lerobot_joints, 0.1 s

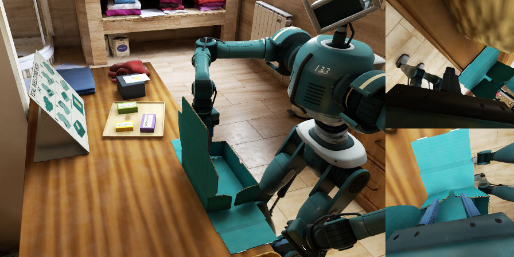R joints 87 26 -92 96 -92 87 -22, 453 -72 82, -2 0 -100, -100 -3 2, 52. L joints 93 88 -126 108 -59 36 -150, 376 345 -12, 28 -54 -79, 50 -62 60, 0. Torso joints 407. Base. Camera 831 822 778, -30 -78 -55, -94 34 3
{"right_j1.pos": 87.1, "right_j2.pos": 25.9, "right_j3.pos": -92.1, "right_j4.pos": 95.7, "right_j5.pos": -91.7, "right_j6.pos": 87.4, "right_j7.pos": -21.6, "right_grip.pos": 48, "left_j1.pos": 93.2, "left_j2.pos": 88.2, "left_j3.pos": -126.3, "left_j4.pos": 107.9, "left_j5.pos": -59.3, "left_j6.pos": 35.7, "left_j7.pos": -150.3, "left_grip.pos": 0, "t1.pos": 406.8, "forward.pos": 0.0, "left.pos": 0.0, "turn_left.pos": 0.0}

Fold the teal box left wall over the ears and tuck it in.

{"right_j1.pos": 86.2, "right_j2.pos": 25.7, "right_j3.pos": -92.7, "right_j4.pos": 95.2, "right_j5.pos": -92.1, "right_j6.pos": 86.8, "right_j7.pos": -22.1, "right_grip.pos": 49, "left_j1.pos": 93.2, "left_j2.pos": 85.8, "left_j3.pos": -125.5, "left_j4.pos": 109.9, "left_j5.pos": -62.1, "left_j6.pos": 34.8, "left_j7.pos": -145.8, "left_grip.pos": 0, "t1.pos": 406.1, "forward.pos": -0.1, "left.pos": -0.1, "turn_left.pos": 0.0}
